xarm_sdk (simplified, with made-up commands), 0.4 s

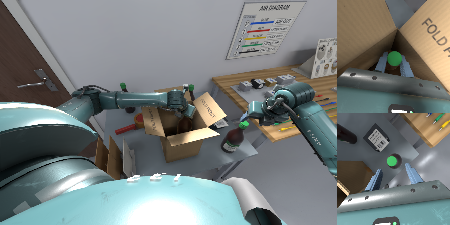R 567 -115 290, 36 9 -93, 21 -98 -1, 64. L 530 165 236, 58 -6 -81, -12 -99 -1, 33. Base. Head 29 46. Camera 101 39 690, 61 33 -72, 48 -88 0
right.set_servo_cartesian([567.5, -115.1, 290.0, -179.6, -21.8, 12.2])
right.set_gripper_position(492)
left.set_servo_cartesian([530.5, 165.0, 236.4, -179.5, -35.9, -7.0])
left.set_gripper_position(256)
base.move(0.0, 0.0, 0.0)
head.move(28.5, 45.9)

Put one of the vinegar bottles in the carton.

right.set_servo_cartesian([566.8, -115.2, 290.5, -179.5, -21.8, 12.2])
left.set_servo_cartesian([529.0, 164.9, 232.8, -179.4, -35.9, -7.1])
left.set_gripper_position(341)
base.move(0.0, -0.1, 0.0)
